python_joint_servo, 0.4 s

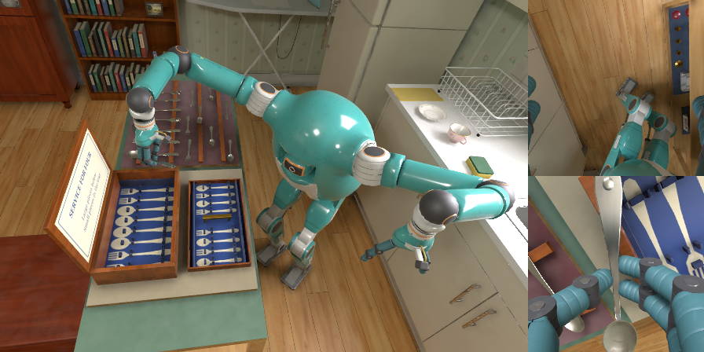R joints 130 89 -90 98 108 -93 12, 513 -339 121, 0 1 -100, 91 41 1, 2, tips 0 -10 145, 12 9 146, -12 8 146. L joints 122 126 -67 120 -62 108 -28, 319 440 186, -1 0 -100, 57 -82 -1, 126, tips 0 75 145, 12 -74 147, -12 -74 147. Torso joints 365. Base. Camera 897 403 914, -56 -40 -73, -66 74 10
right.servo_j([2.271, 1.557, -1.567, 1.709, 1.893, -1.615, 0.209])
right.gripper.move(0.002)
right.move_thumb(0.000, -0.010, 0.145)
right.move_index(0.012, 0.009, 0.146)
right.move_middle(-0.012, 0.008, 0.146)
left.servo_j([2.123, 2.191, -1.177, 2.087, -1.086, 1.886, -0.491])
left.gripper.move(0.126)
left.move_thumb(0.000, 0.075, 0.145)
left.move_index(0.012, -0.074, 0.147)
left.move_middle(-0.012, -0.074, 0.147)
torso.move(0.365)
base.move(0.000, 0.000, 0.000)

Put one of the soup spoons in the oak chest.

right.servo_j([2.257, 1.242, -1.541, 1.450, 1.890, -1.615, -0.119])
right.gripper.move(0.000)
right.move_thumb(0.000, 0.004, 0.138)
right.move_index(0.012, -0.003, 0.141)
right.move_middle(-0.012, -0.003, 0.141)
left.servo_j([2.123, 2.193, -1.177, 2.086, -1.085, 1.886, -0.493])
